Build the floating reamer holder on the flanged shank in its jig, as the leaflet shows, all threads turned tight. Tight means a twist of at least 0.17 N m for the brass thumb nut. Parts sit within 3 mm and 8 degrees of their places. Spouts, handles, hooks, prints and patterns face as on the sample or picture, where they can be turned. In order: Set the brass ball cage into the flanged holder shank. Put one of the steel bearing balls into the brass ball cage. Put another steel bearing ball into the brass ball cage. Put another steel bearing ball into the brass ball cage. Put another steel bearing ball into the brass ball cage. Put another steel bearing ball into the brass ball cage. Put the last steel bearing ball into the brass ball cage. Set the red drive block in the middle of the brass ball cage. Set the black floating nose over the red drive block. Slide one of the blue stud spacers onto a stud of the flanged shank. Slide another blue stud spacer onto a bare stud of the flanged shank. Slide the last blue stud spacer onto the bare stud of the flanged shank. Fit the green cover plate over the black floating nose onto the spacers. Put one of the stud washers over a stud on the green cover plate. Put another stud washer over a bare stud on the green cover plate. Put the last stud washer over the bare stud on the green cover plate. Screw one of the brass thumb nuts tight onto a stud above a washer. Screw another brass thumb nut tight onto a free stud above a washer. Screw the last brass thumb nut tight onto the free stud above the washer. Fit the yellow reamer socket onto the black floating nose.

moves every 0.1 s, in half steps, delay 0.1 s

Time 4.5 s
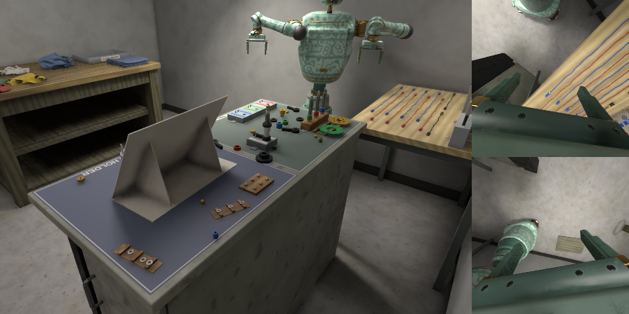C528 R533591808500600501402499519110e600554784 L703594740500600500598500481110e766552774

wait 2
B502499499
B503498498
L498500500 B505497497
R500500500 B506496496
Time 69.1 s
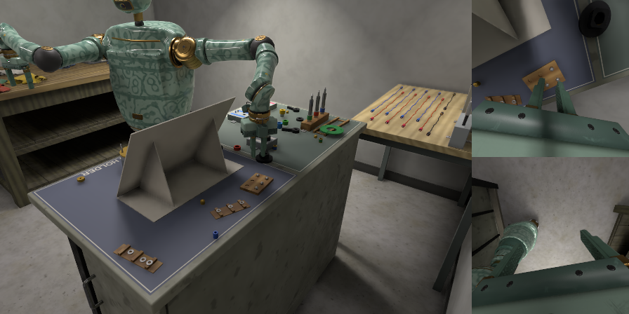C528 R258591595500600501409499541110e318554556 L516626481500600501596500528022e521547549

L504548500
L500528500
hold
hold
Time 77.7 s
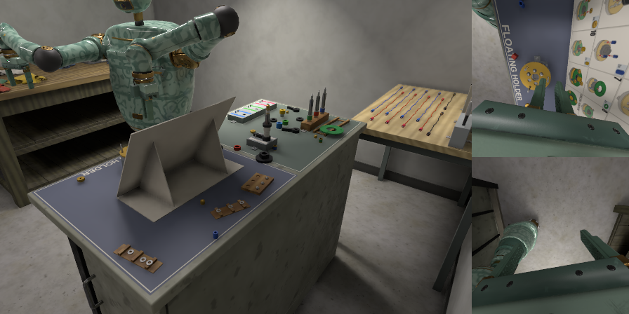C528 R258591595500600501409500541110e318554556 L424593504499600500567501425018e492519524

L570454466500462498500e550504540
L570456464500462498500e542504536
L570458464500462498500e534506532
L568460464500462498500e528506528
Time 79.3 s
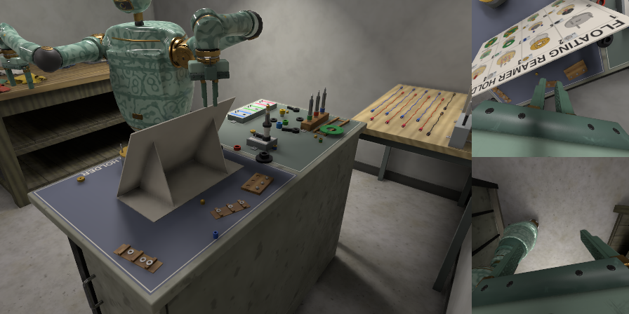C528 R258591595500600501409499541110e318554556 L480576472500600501596500529018e509524538

L558548478498464498500
L556556480498464498500
L554564484500464500500
L552570486500464500500
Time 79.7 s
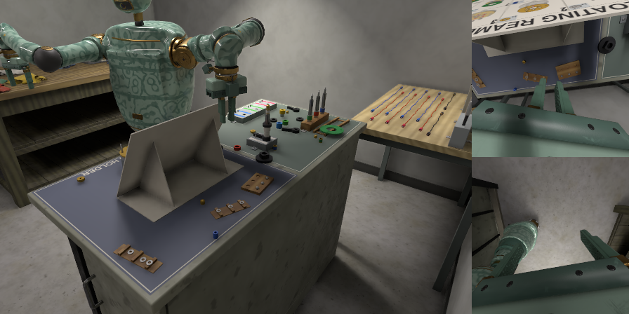C528 R258591595500600501409499541110e318554556 L492588468500600501584500554018e511530537

L552576486498462498500
L550580488498462498500
L548580490498464500500
L546582492498464500500
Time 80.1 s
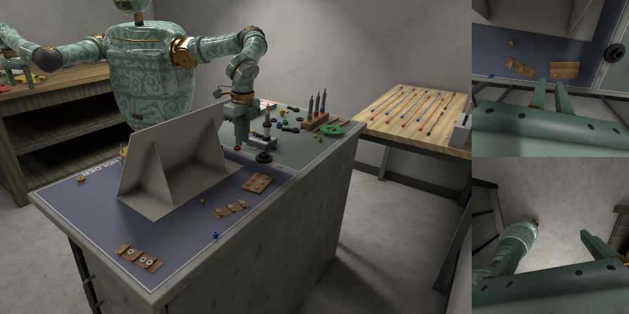C528 R258591595500600501409499541110e318554556 L503605465500600501565500576018e511536535

L546584492500464498500
L544584490500464498500
L538580490498468500500
L530580494498474500500
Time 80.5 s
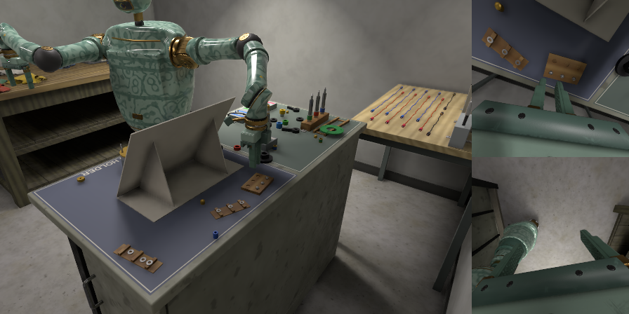C528 R258591595500600501409499541110e318554556 L512621463500600501545499589018e509540531

L518568496498484500500
L506548498498494500500
L498526498
L498510500
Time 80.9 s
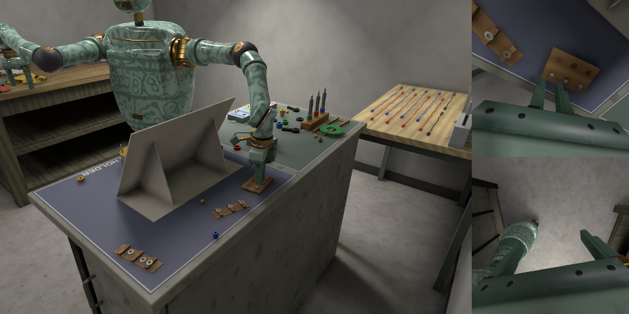C528 R258591595500600501409499541110e318554556 L515635462500600501536499593018e505546525

hold
hold
L494506504
L490514508
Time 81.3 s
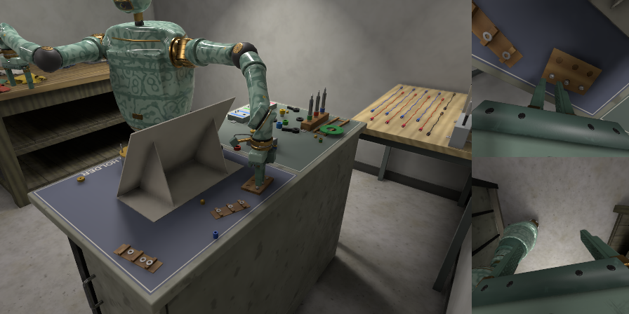C528 R258591595500600501409499541110e318554556 L515636462500600500536500593018e505546525

L492520506
L496522504
L498518502
L500514502
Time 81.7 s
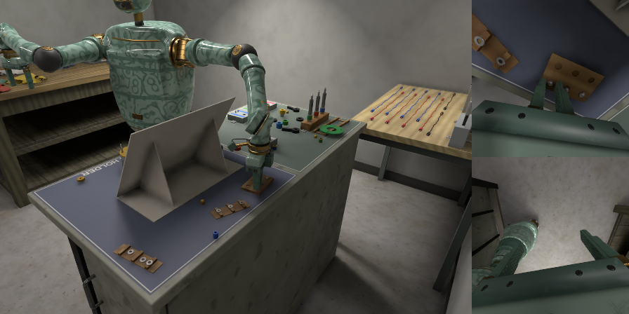C528 R258591595500600501409499541110e318554556 L514640463500600501536499593018e504548524

hold
L500502500
hold
L500500500500500500482
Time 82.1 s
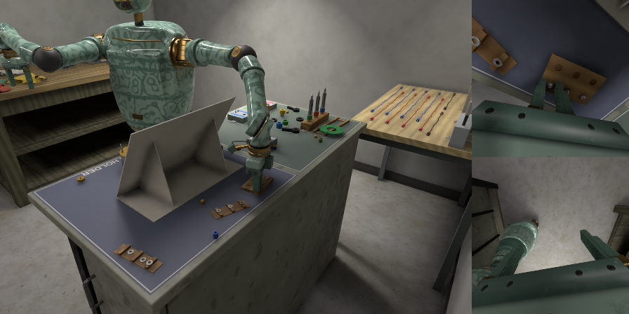C528 R258591595500600501409499541110e318554556 L514641463500600500536500593018e504549524

hold
hold
hold
hold
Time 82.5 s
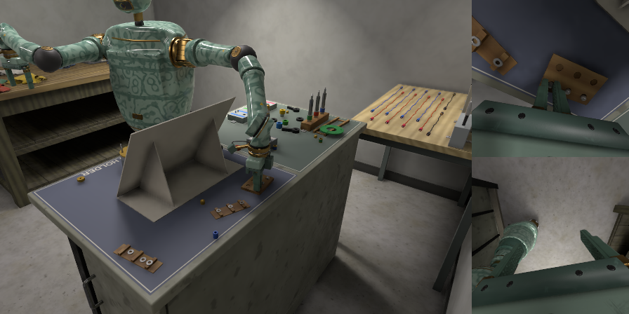C528 R258591595500600501409499541110e318554556 L514641463500600500536500593010e503549524

hold
L500484500
L500466500
L498442500500502500500
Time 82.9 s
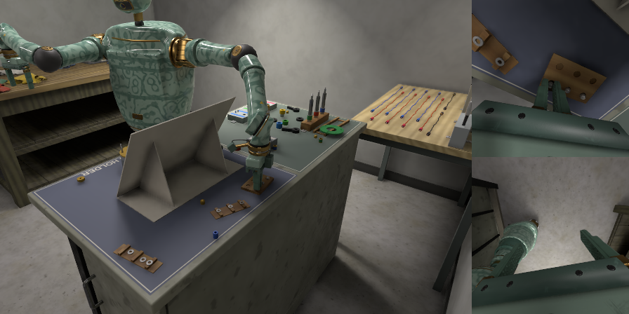C528 R258591595500600501409499541110e318554556 L514639463500600500536500593010e504548524

L490420500500506500500
L470410496500518500500
L452410494502530500500
L444408496502536500500e506472514
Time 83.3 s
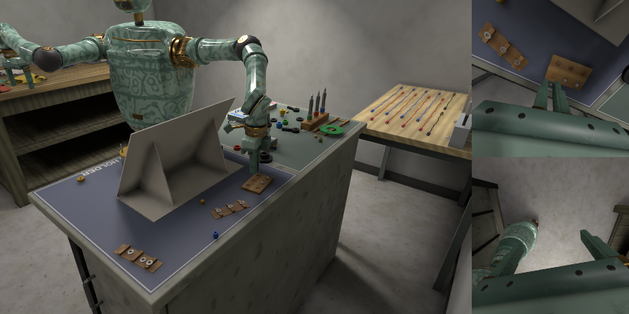C528 R258591595500600501409499541110e318554556 L508620462500600500548500588010e508539530

L444406502502536500500e506472516
L446404510500534500500
L448402516500534500500
L448402522502532500500
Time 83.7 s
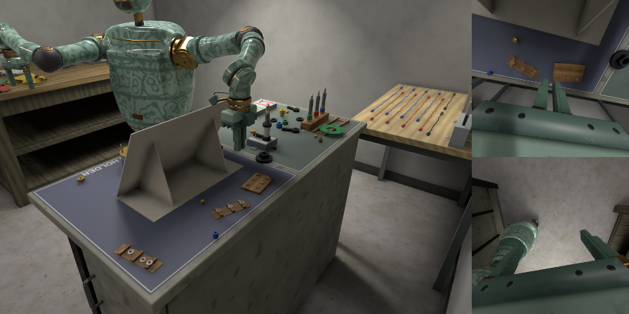C528 R258591595500600501409499541110e318554556 L496599464500600499569500572010e510533534

L446404526502530502500
L442408530502530502500
L436416534502530500500
L422430538502530500500
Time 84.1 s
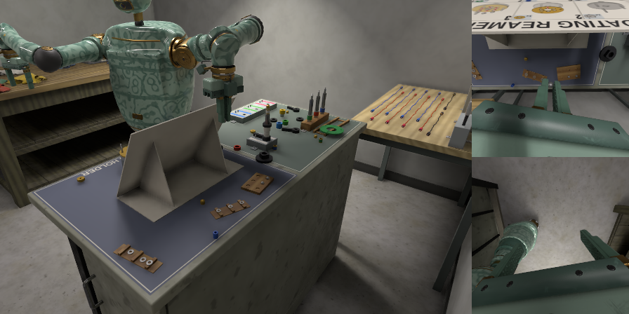C528 R258591595500600501409499541110e318554556 L484579470500600499583500555010e509524538

L410446539502530500500e482462504
L402470539502530502500e480470496
L398490539502530502500e476474490
L394508541502528502500e472478484
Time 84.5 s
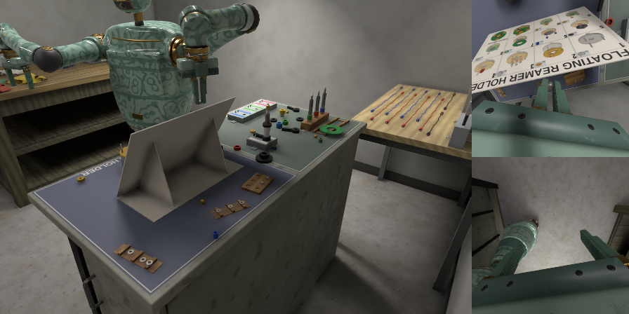C528 R258591595500600501409499541110e318554556 L467572477501600500593500538010e506518539

L394520541502526502500e468482478
L398532539502526502500
L400540539500524502500
L402546539500522502500
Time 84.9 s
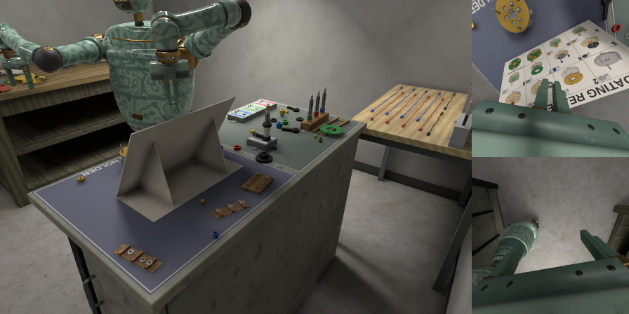C528 R258591595500600501409499541110e318554556 L445577486501600500598499519010e499513534

L404550541502522502500
L406554541502520502500e446500458
L408556541500520504500
L410558541500520504500e440514454
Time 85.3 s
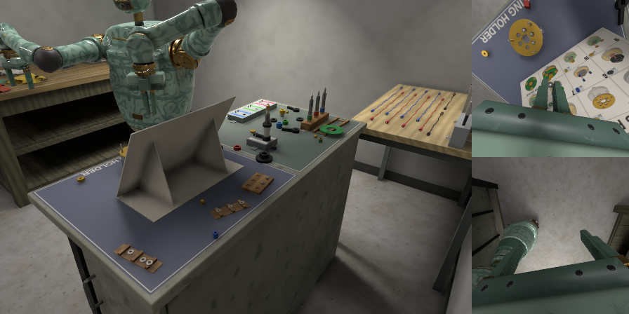C528 R258591595500600501409499541110e318554556 L422589495501600500600499502010e483511524

L412560542502518502500e440534446
L412564542502518502500e436544446
L416566540502518502500e428538454
L430566536500514504500
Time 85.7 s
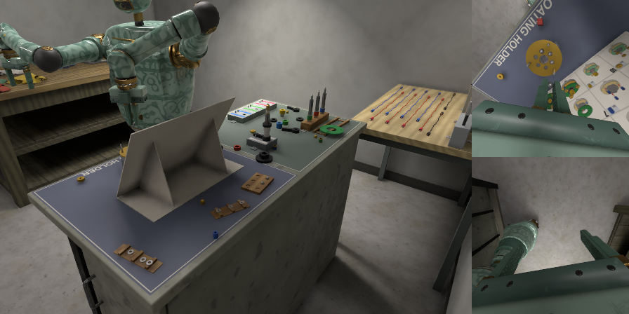C528 R258592595500600501409499541110e318554556 L404603503501600500599499488010e468517514

L448566528500510504500
L472556518
L490540508e488532484
L498522502e498524490
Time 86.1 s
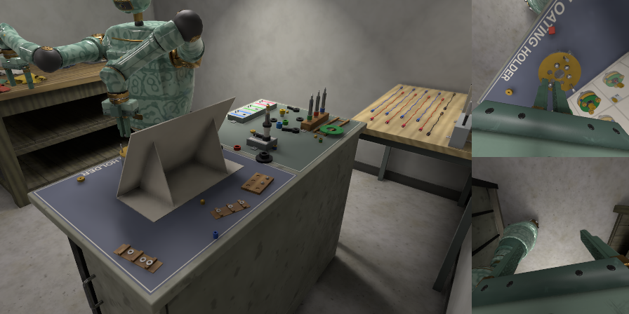C528 R258591595500600501409499541110e318554556 L397614507500600500599500484010e460523509

hold
hold
hold
hold
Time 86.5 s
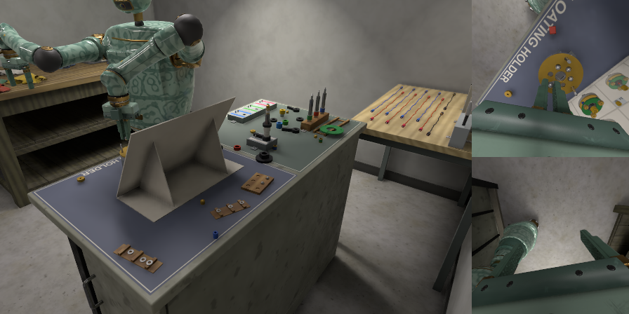C528 R258592595500600501409499541110e318554556 L397615507500600500599500484010e460524509

L502512502
L502524504
L500532502e494526490
L500538502e496534488
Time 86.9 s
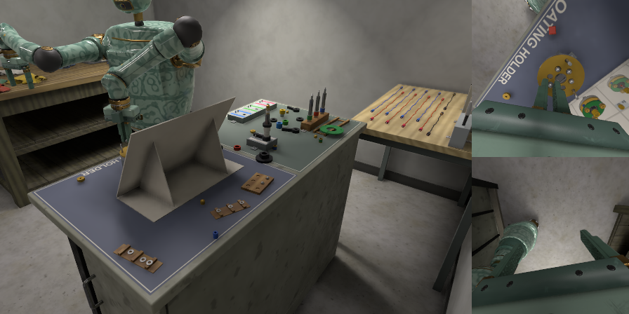C528 R258591595500600501409499541110e318554556 L397620507500600500599500484010e459527508

L500534500500500500500e496530490
L502526500e498520494
L502518502e498512496
L500512502e496514496
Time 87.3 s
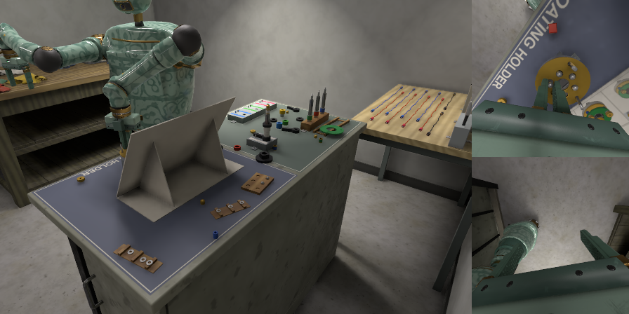C528 R258591595500600501409499541110e318554556 L397626507500600500599500484010e458532506

hold
hold
hold
L502502500500500500510
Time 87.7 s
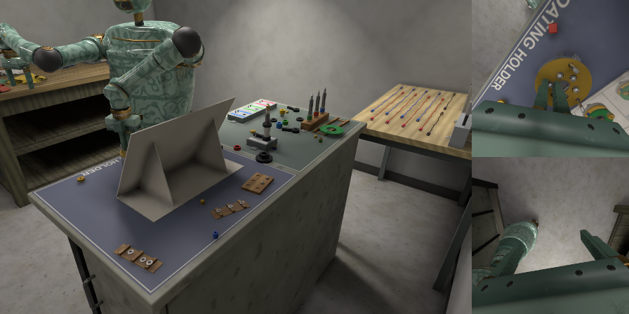C528 R258592595500600501409499541110e318554556 L397627507500600500599500484010e458533506

L502502502500500500508
hold
hold
L500500500
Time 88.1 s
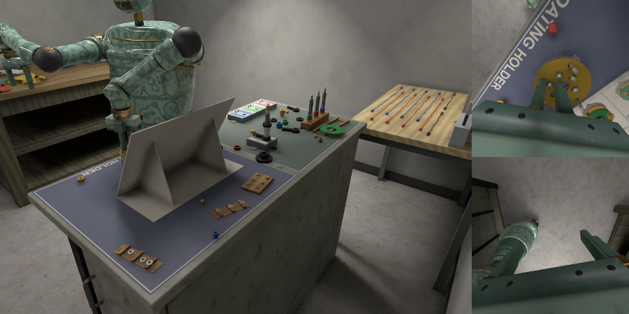C528 R258592595500600501409499541110e318554556 L397627507500600500599500484018e458533506

L500490500
L498476500
L500452502
L504432500500502500500
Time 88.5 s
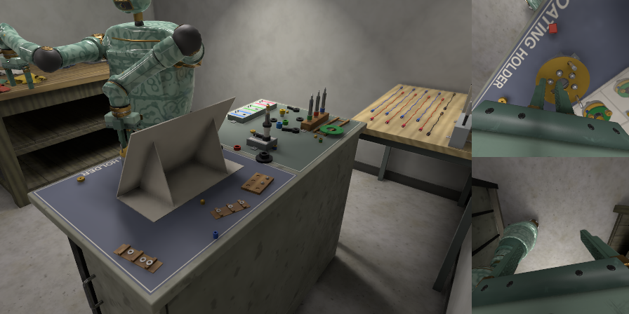C528 R258592595500600501409499541110e318554556 L397621507500600500599500484018e459529507

L524420494500508500500e544460522
L548418488500516500500e570474526
L570426482502524500500
L584436478502530498500
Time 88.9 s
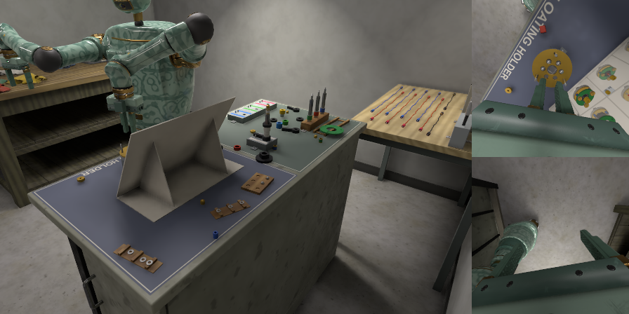C528 R258592595500600501409500541110e318554556 L406604504499600500596501473018e474523513

L588442474500534498500
L586442472500534498500e586514540
L586440470500534498500e578520540
L586440468500534498500e566518540
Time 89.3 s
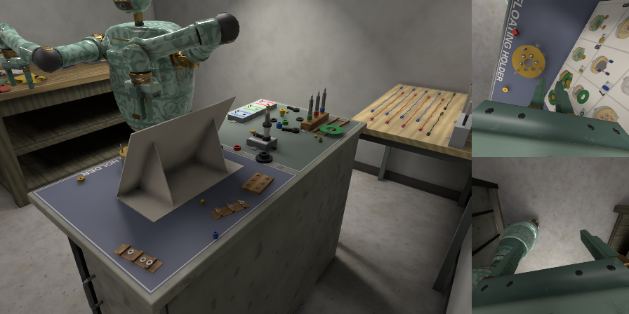C528 R258591595500600501409500541110e318554556 L425591498499600500586501450018e493525522

L586442464500534498500e556518538
L584442462500536498500e544518532
L584444458500536498500e536516528
L586448454500536498500e528516522
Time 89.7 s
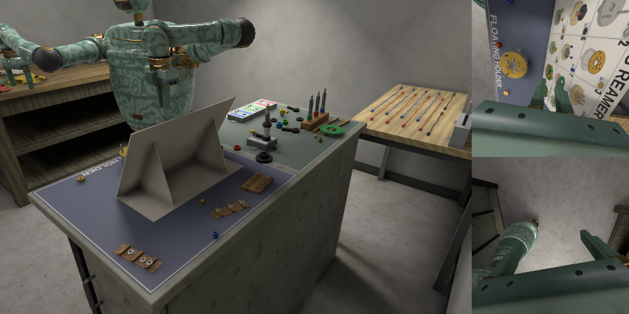C528 R258591595500600501409500541110e318554556 L443579490499600500570501429018e504529529

L588458452500536498500e522518516
L590466447500536498500
L592482445500534498500
L594502447500534498500
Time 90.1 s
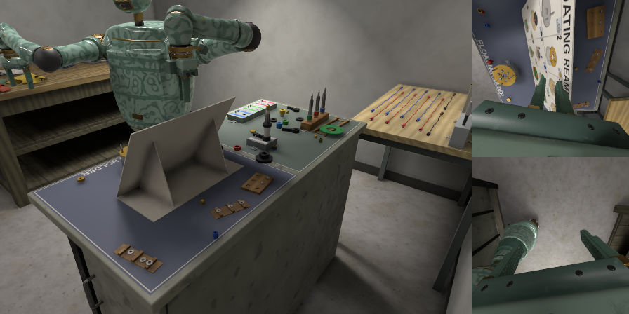C528 R258591595500600501409500541110e318554556 L462571479499600500549501413018e508533532

L594524451500534498500
L592542457500530498500
L588556468498530498500
L584568478498530498500
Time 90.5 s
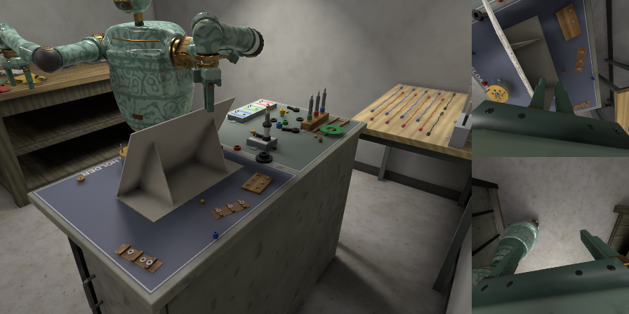C528 R258591595500600501409500541110e318554556 L481579469499600501526501404018e511539534

L580576486498528498500
L574580492498528498500
L570584498500530498500
L568588504500532498500
